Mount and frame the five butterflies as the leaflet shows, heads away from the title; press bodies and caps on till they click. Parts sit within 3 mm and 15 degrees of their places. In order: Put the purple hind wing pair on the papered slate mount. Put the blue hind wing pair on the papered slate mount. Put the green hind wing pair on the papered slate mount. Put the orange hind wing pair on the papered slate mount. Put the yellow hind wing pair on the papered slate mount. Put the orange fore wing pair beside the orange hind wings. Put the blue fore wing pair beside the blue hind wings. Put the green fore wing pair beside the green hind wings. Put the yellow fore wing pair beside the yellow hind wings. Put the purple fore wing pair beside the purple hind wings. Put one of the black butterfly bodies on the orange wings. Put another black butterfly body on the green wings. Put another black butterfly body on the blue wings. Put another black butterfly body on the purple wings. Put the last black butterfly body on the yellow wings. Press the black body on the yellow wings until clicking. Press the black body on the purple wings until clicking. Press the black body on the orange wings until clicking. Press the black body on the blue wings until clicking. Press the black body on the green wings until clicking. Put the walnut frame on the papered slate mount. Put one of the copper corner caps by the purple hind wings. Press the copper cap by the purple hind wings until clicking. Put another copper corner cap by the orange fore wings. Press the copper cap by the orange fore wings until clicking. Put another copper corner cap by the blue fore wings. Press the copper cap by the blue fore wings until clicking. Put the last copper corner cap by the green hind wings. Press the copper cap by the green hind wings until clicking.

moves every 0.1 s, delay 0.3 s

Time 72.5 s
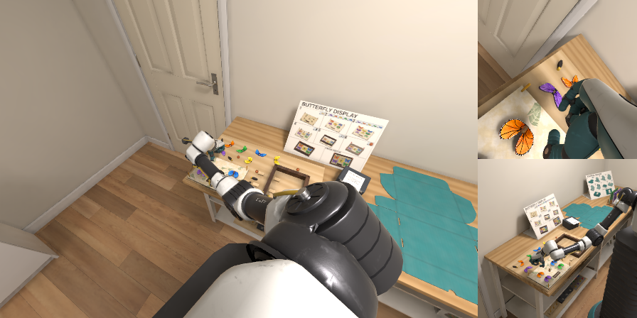C549 R468666403505600497516502599018t517524606i517570608m506543574r490540566l478539560e502617310 E454549

R539502504500473502500
R540502502500474502500
R540501500500475502500
R540501497500475502500
R540500496501475501500
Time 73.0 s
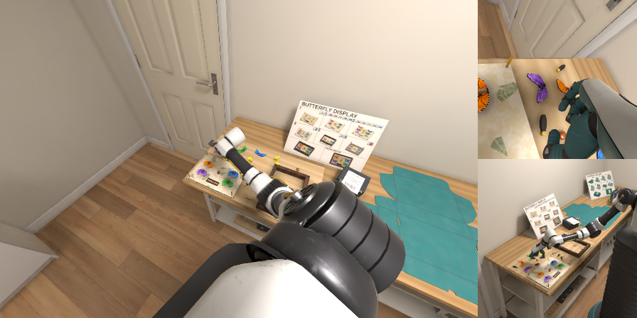C549 R487667407502600497469503595018t517524606i517570608m506543574r490540566l478539560e529619313 E454549

R538499495501477501500
R532499494501482501500
R524499495501487501500
R513498497500493501500
hold
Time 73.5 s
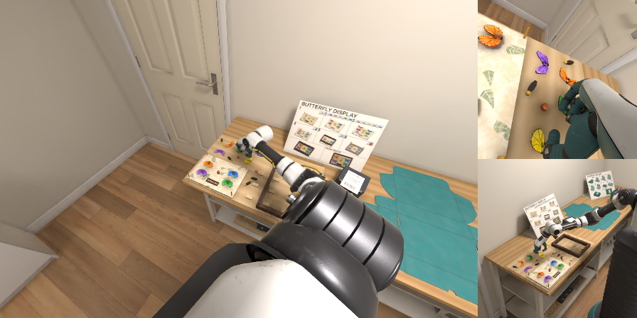C549 R506668406501600499431501573018t517524606i517570608m506543574r490540566l478539560e554609317 E454549

hold
hold
R500502498500500499500
R500507498
R499514498
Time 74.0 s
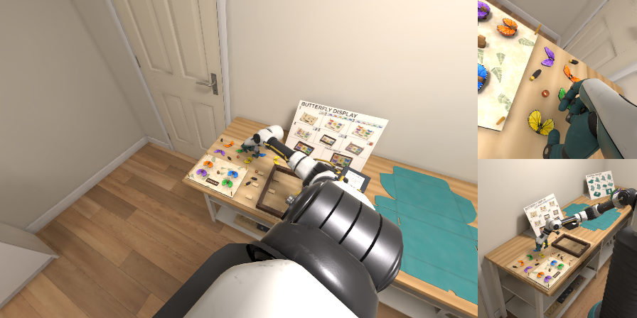C549 R513668405500600500423500564018t517524606i517570608m506543574r490540566l478539560e561604318 E454549

R499520499
R499521499
R499518499
R499513499
R499510498
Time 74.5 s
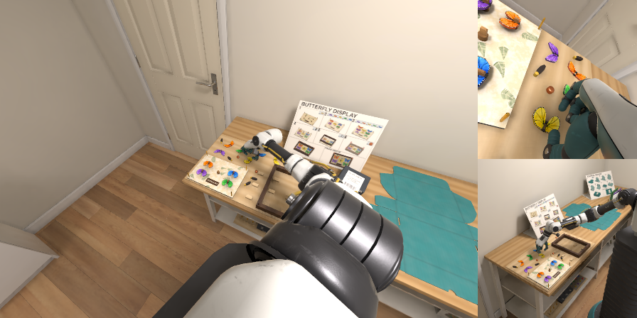C549 R513674405500600500423501564018t517524606i517570608m506543574r490540566l478539560e557607317 E454549

R500506499
R500504499
R500501499
hold
hold
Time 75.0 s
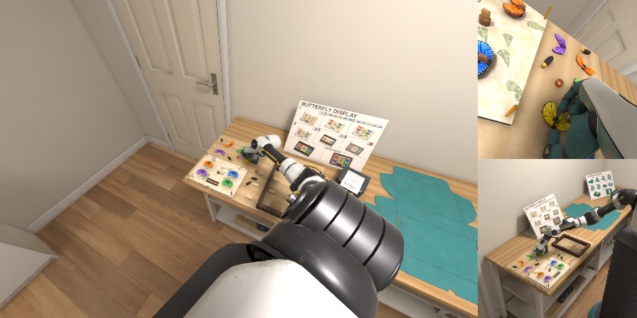C549 R513682405500600500423501564018t517524606i517570608m506543574r490540566l478539560e552609317 E454549

Rt501505500i500495500
hold
hold
Rt500502500i500495500
hold
Rt500502500i501496500
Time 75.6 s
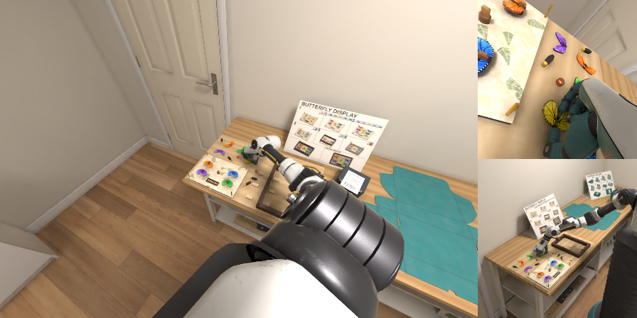C549 R513683405500600500423500564013t517527606i517566607m506543574r490540566l478539560e551610317 E454549

Rt500503500i501495500
Rt500498500
Ri500495500
Ri500495500
Ri500495500
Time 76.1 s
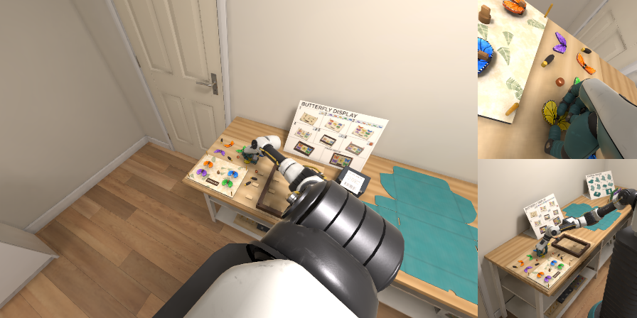C549 R513682405500600500423500564008t518530607i518561608m506543574r490540566l478539560e551610317 E454549

Ri501495500
Ri501494500
R500500498i501494499
Rt500502499i500498498
Rt500505498i501496497m500500499r500500498l501501498
Rt500506498i501495497m500500497r500500497
Ri501494497r500500497l501500497
Rm500500497r500500497l500500497
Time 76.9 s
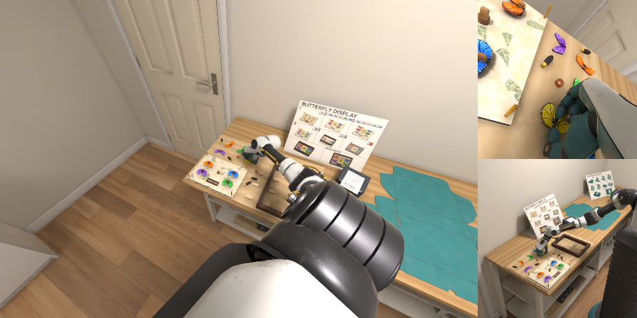C549 R513682406500600500423500564009t517526607i518557609m506543574r490540566l478539560e551610318 E454549

Rm500500497r500500497
hold
Rm500500497r500500497l501501498
hold
R499500499m500500497r500501498l500501498
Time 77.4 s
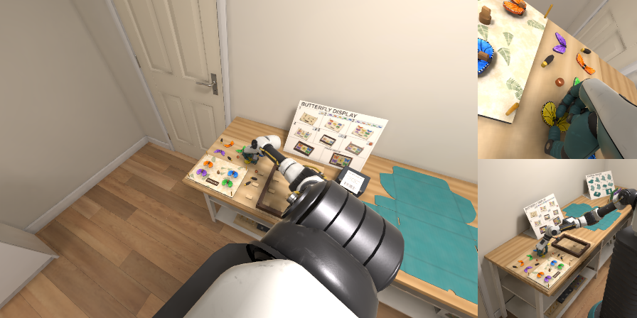C549 R513682406501600500423500564007t517529608i518559609m507544570r490540562l479540556e551610318 E454549

R499498499
R499494499
R499489499m500501499r500501499l500501499
R499484499
R499481499
R499479499r500501499
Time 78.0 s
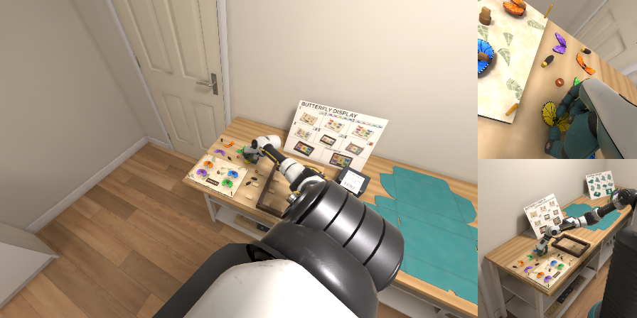C549 R513682405501600500423501564007t517529608i518559609m507544565r490541559l478541553e552609317 E454549

R500478498
R500478499
R499482499
R499486499
R499492498
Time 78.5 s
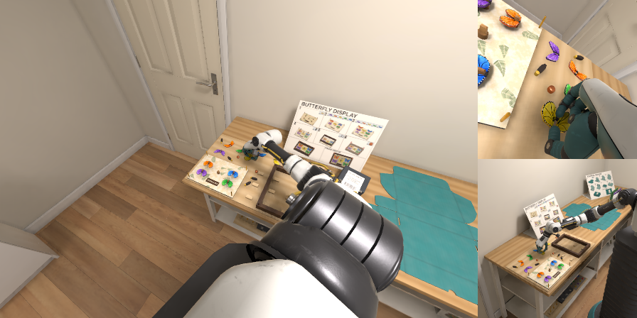C549 R513673405501600500423500564008t517529608i518559609m507545565r490542557l478542552e558606317 E454549

hold
R499498499
hold
hold
B503498505
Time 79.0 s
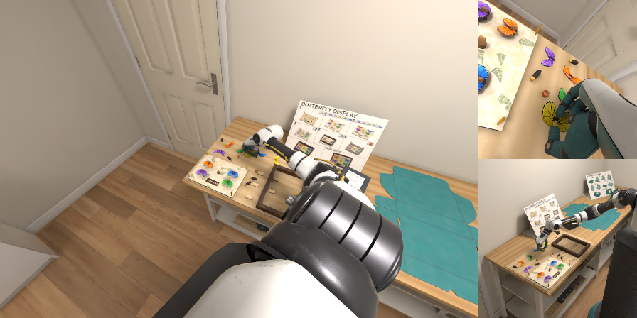C549 R513668405501600500423501564008t517529608i518559609m507545565r490542557l478542552e561604318 E454549

B511494519
B521488537
B528483550
B532481555
B529483550
B523487539
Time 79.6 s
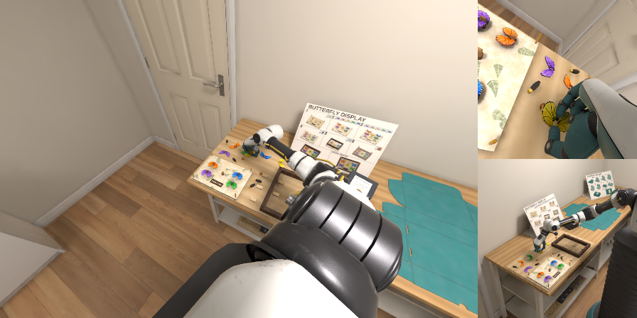C549 R512667407500600500423500564008t517529608i518559609m507545565r490542557l478542552e559604321 E454549

B511494520
hold
hold
hold
hold
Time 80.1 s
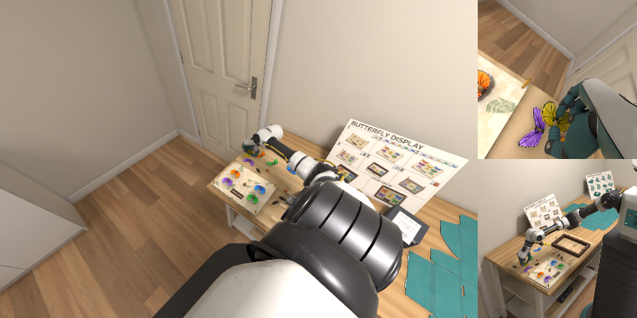C550 R513669403501600499423501564008t517529608i518559609m507545565r490542557l478542552e563603314 E454549

hold
hold
hold
R500497497
hold
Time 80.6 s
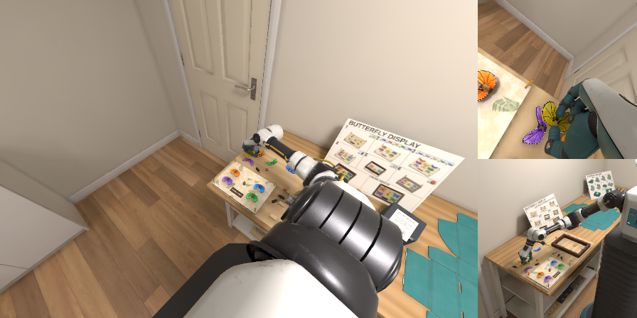C549 R513668406500600500423500564008t517529608i518559609m507545565r490542557l478542552e561604318 E454549

hold
R497497494500495500500
R494496489499488499500
R491495483499481498500
R489493479499476499500
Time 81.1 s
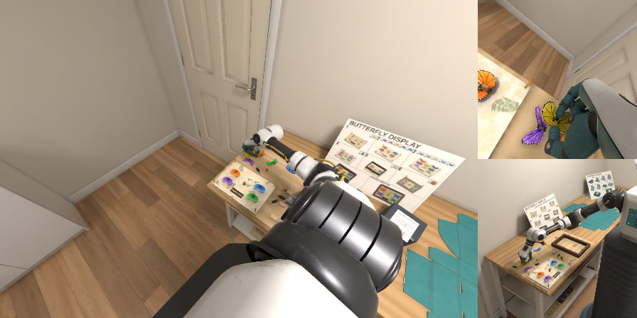C549 R513668405501600500423500564008t517529608i518559609m507545565r490542557l478542552e561604318 E454549

R489492475499473499500
R490492474499472499500
R491493474499472500500
R492493475499473500500
R493493474499473500500
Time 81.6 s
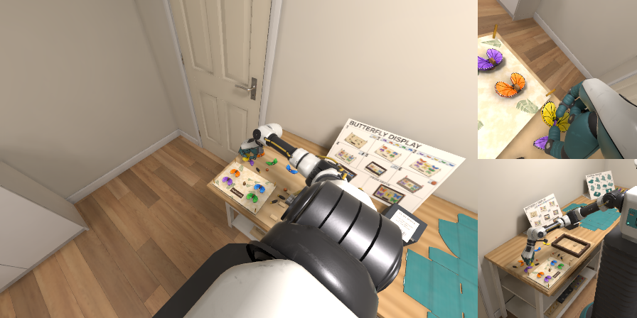C549 R509666396503600499406503534008t517529608i518559609m507545565r490542557l478542552e563601319 E454549

R495494473499472501500
R496495474499473501500
R496496474499473501500
R496499474499473501500
R497503474499473501500
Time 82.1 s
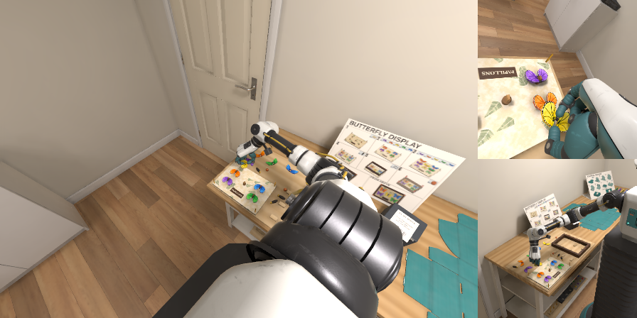C549 R505663384503600500401503486008t517529608i518559609m507545565r490542557l478542552e562600320 E454549

R498509474499473501500
R499515474499473501500
R500520478500477500500
R500520484501483500500
R500512490500491500500
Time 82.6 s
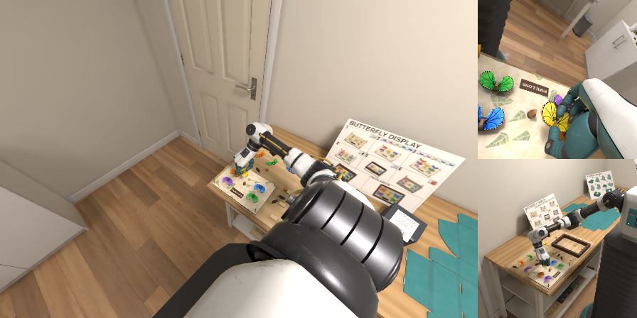C549 R504665371501600500419501441008t517529608i518559609m507545565r490542557l478542552e558604319 E454549

R500503496500497499500
hold
hold
R499501500
R498503500
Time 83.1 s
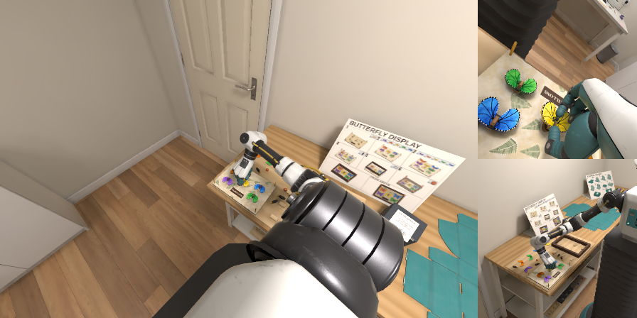C549 R504672364500600501437501422008t517529608i518559609m507545565r490542557l478542552e553610316 E454549

R498503499
R498502499
R499502499
R500503499
R500504499
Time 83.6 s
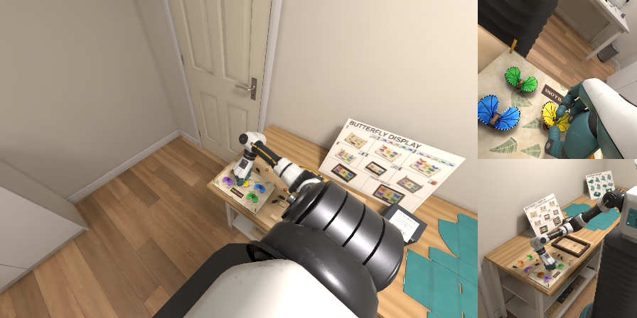C549 R504674364501600501437501422008t517529608i518559609m507545565r490542557l478542552e551611316 E454549

R499504499
R499503499
R500502499
R500501499
hold
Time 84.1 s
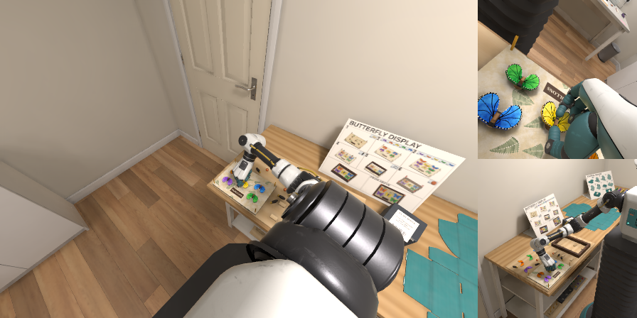C549 R503676364501600501437501422008t517529608i518559609m507545565r490542557l478542552e549612315 E454549

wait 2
Rt500502498i501495497r500500501l501499500
Rt500499499i500501498m500499504r500499504l500500501
Rt499496498i499509498m500500506l501498505
Rt500495500i499511499m500500506r500499507l500499504
Rt500496500i499510500m500500506
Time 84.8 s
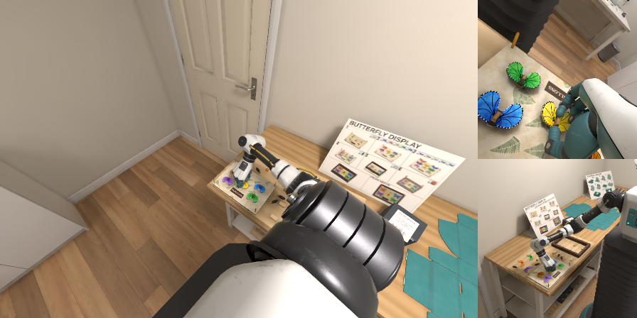C549 R503677364501600501437501423008t517529608i518559609m507545565r490542558l479541552e549613315 E454549

Rt500498500r500499503l500500502
Ri500501500r500500502
Rl500500502
hold
hold
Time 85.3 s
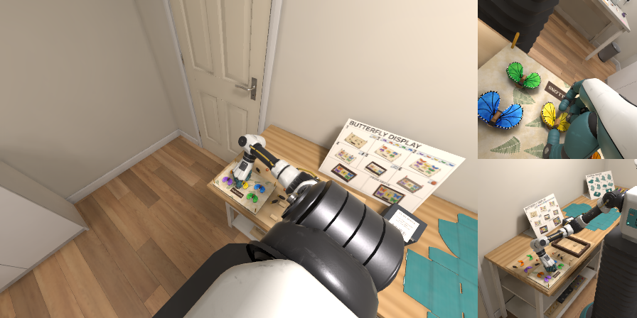C549 R503677364501600501437501422018t517524607i517571608m507544574r490540565l479540558e549613315 E454549

R500496499t500502499i500498499l501499501
R500493499t500505499i500495499m500500498r500500498l501499499
R500489499t500502499i500498499m499500500r500500499l500499500
R500485500t501505499i501496499m500500498r500500498l500500499
R501481504499506499500t500499501i500501501m500500501r500500501l500500501
R502480508498514499500m500500501
R504479515499521499500
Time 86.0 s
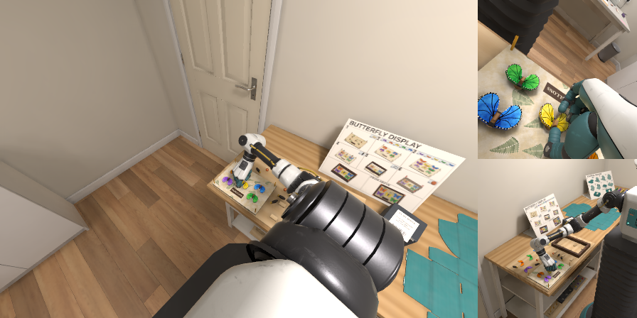C549 R503675364501600501437501422013t517527606i517567607m506544573r490540565l479539558e550612315 E454549

R506480520499525499500
R507483524500527498500
R507487527500528498500
R507490528501528498500
R508492528501528499500
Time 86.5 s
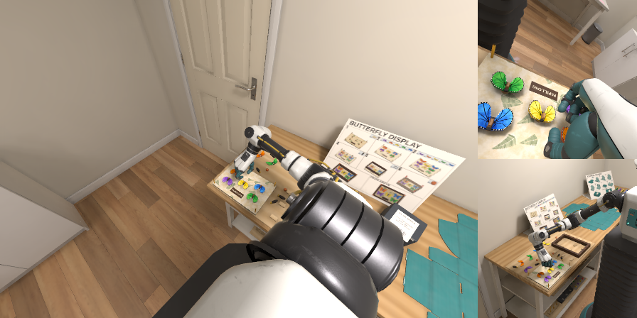C549 R505666370503600498419501442014t517526606i517568608m506544574r490540566l479539559e558605319 E454549

R509494527502527499500
R510495528502527499500
R511495528502527499500
R512496529502528499500
R514498528502528499500
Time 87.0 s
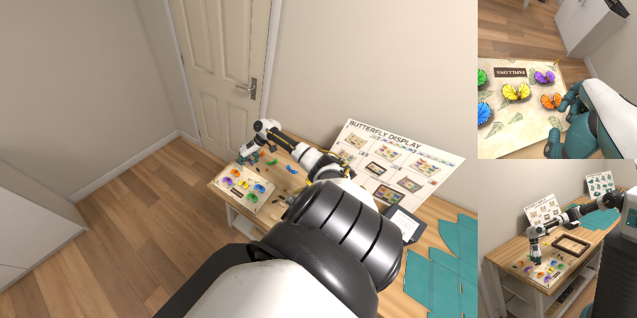C549 R510662385505600497401504488015t517526606i517568608m506544574r490540566l479539559e564598321 E454549

R514499527502527500500
R515500526502527500500
R516501525502527500500
R517504524502528501500
R517507522503528501500
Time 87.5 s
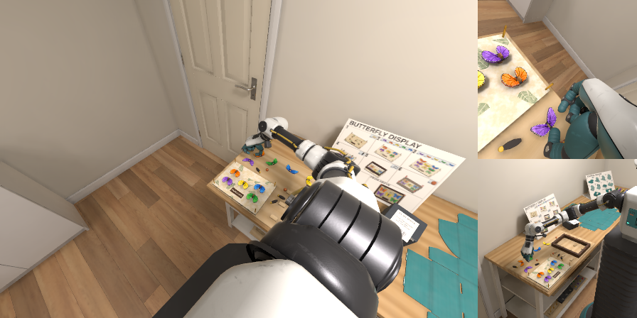C549 R516661400504600497407505536015t517526606i517568608m506544574r490540566l479539559e566595321 E454549

R517513519503528501500
R517518516502527501500
R515519511501522501500
R510517506501517500500
R505511502501510500500
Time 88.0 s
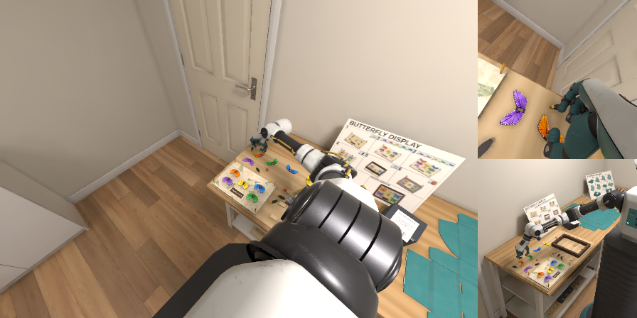C549 R525664412501600499435502576015t517526606i517568608m506544574r490540566l479539559e564599320 E454549

hold
hold
hold
R499506498
R499513498
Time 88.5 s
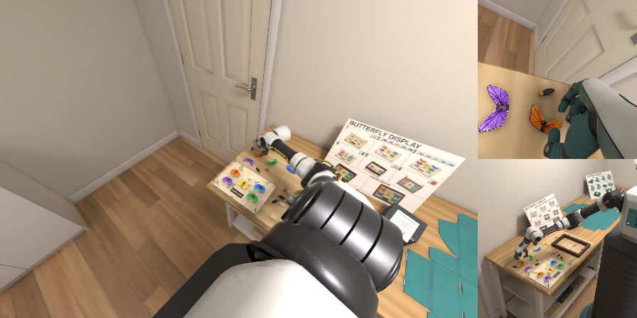C549 R530672416499600500457500590015t517526606i517568608m506544574r490540566l479539559e559604318 E454549

R499517498
R499516499
R499514499
R499510499
R500506498
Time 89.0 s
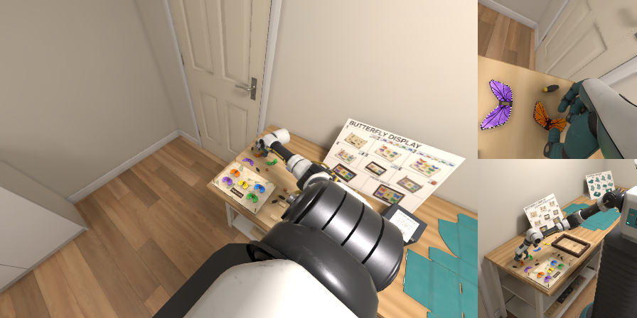C549 R530677416500600500457500590015t517526606i517568608m506544574r490540566l479539559e556606318 E454549

R500503498
R500501499
hold
R500499498500500499500
Ri499501500
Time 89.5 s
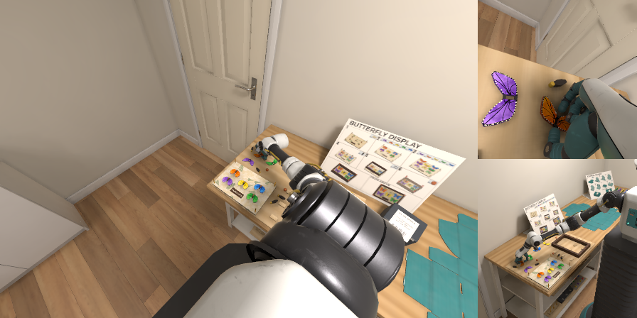C549 R530683416499600500457500590014t517526606i517568608m506544574r490540566l479539559e551608319 E454549

hold
Ri499502501
Rt500505500i500496501
hold
hold
Ri501495500
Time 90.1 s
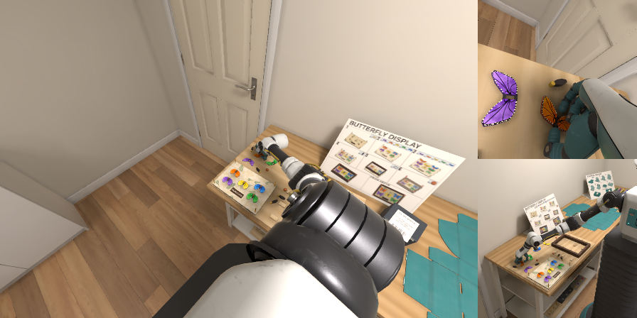C549 R530683416500600500457500590014t517526606i517568607m506544574r490540566l479539559e551608319 E454549

Ri501495500
Rt500497500i500495500
Rt500496500i500495500
Rt501500500i500499500
Rt501504499i501498499m500500498r500500498l500500498
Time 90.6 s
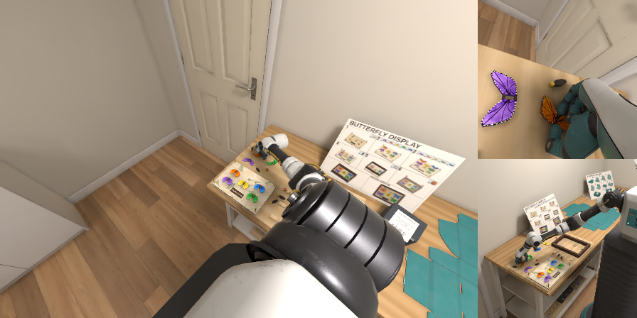C549 R530683416500600500457500590007t517531606i518562608m506544574r490540566l479539559e551608319 E454549

Rt501506498i501498498m500500497r500500497
Ri500497499m500500497l501500497
Rm500500497r499500497
Rt500503499m500500497r499500497l501501498
Rm500500497l500500498
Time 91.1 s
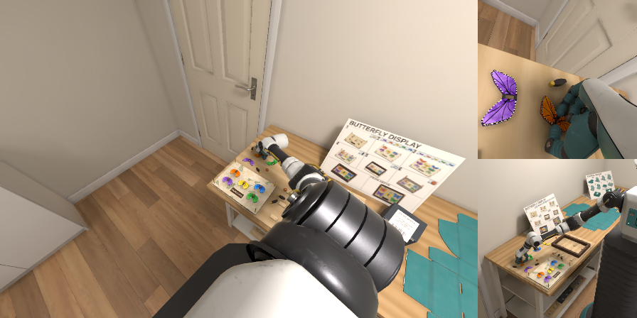C549 R530683416500600500457500590006t518531606i519560607m506544572r491540565l479539558e551608319 E454549

R499499499m500500497r500500497l500500498
hold
Rm500500497r500501498l500501498
R499498499
R499496499
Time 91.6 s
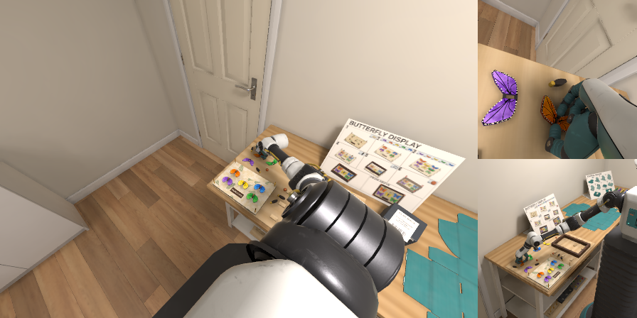C549 R530683416500600500457500590006t518532606i518561608m506544567r490540560l479539554e551608319 E454549

R499493499i501496498m500501499r500501499l500501499
R499488499
R499483499
R495479498499503500500
R489476497498507499500
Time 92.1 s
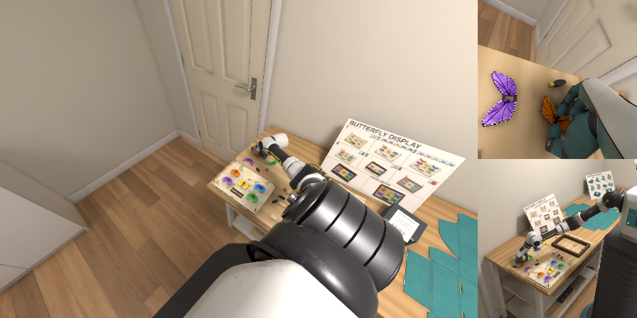C549 R530681416500600500457500590006t518532607i518561608m506544564r490542558l478541552e552608319 E454549

R481471494497512499500
R476469490497516498500
R471474484498520498500
R467481477499523498500
R465488470500526498500
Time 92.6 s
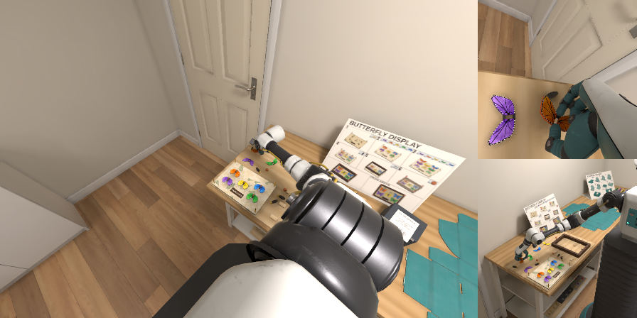C549 R525670415501600497468504595006t518532607i518561608m506545564r490542558l478541552e556607318 E454549

R465492466501527499500
R466497463502528499500
R468501461503528499500
R470510460502529500500
R473518461501528501500
